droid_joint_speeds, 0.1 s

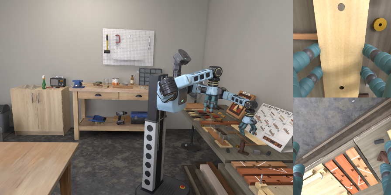R joints 131 63 -102 114 -63 105 143, 387 -251 351, 0 0 -100, 0 100 0, 112, tips 19 -66 131, 19 66 131, -19 66 131, -19 -66 131. L joints 82 22 -89 59 84 -84 72, 592 151 98, 0 0 -100, -83 -56 0, 51, tips 19 33 131, 19 -35 131, -19 -34 131, -19 33 131. Torso joints 681. Base. Camera 640 -1504 660, -48 85 -21, 87 50 4

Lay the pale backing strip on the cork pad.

[0.02, -0.07, 0.02, 0.03, 0.04, -0.01, 0.09, 0.00, 0.000, 0.000, 0.000, 0.000, 0.000, 0.000, 0.000, 0.000, 0.000, 0.000, 0.000, 0.000, -0.01, 0.10, 0.01, 0.11, 0.01, 0.02, 0.01, 0.67, 0.000, 0.000, 0.000, 0.000, 0.000, 0.000, 0.000, 0.000, 0.000, 0.000, 0.000, 0.000, 0.000, -0.053, 0.092, 0.30]
